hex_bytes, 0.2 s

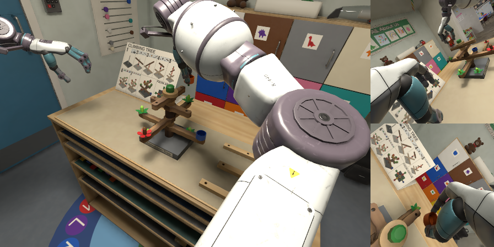R 30 278 685, 26 96 -6, 19 1 98, 19, tips 21 31 153, 23 86 155, 8 55 78. L -439 329 761, 39 91 14, -86 42 -30, 74, tips 22 -11 153, 34 -105 155, 9 -105 155. Base. Camera 572, 4 59 80, 100 -7 0

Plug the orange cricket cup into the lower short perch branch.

A058176EA7DA80A7A9F6A800800800800800800800800800800800800800800800617800800800800800800800800800800800800
